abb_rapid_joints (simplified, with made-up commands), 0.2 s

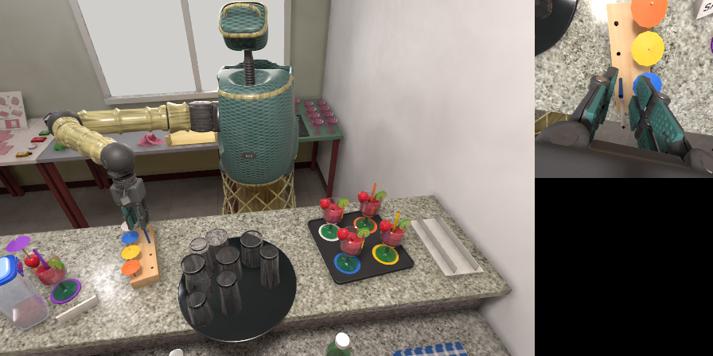R joints 108 65 86 121 -82 -93 50, 627 -301 1261, 10 1 -100, 11 -99 1, 27. Torso joints 808. Base. Camera 1267 190 1954, -79 -8 -61, -9 100 -2
MoveAbsJ [107.7,65.1,85.9,121.1,-81.9,-93.1,49.7], v10, fine, tool0;
g_MoveTo 27.0;
Set_torso [808.3];
Set_base [0.0,0.0,0.0];

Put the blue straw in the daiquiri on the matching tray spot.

MoveAbsJ [106.9,65.4,84.8,121.7,-83.2,-91.7,49.9], v100, fine, tool0;
Set_base [-0.1,0.0,0.0];
